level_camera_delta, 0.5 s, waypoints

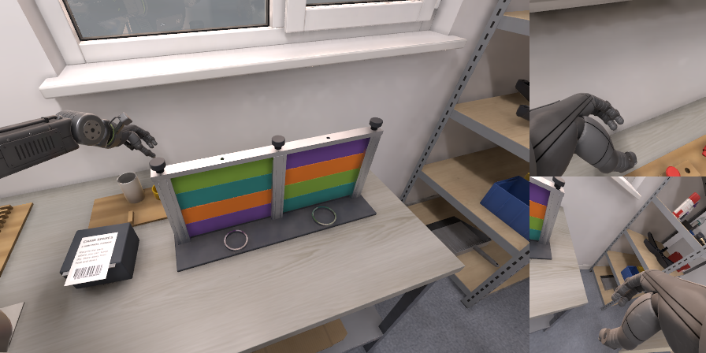R 396 296 206, -1 100 0, 55 1 83, 40, tips 12 13 104, 20 66 106, 5 66 106, -8 34 55, -18 33 50. L -319 421 592, 50 85 17, 31 0 -95, 40, tips 13 -13 104, 20 -65 105, 5 -66 105, -8 -34 55, -18 -33 50. Base. Head 20 41. Camera 568, 0 66 75, 100 0 0

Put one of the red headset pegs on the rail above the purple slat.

R498498498500500500501t500500501i500501500m500500500l500500500 L498499498500500500499t500499500i500500500m500500500r500500500l500500499 B462544370
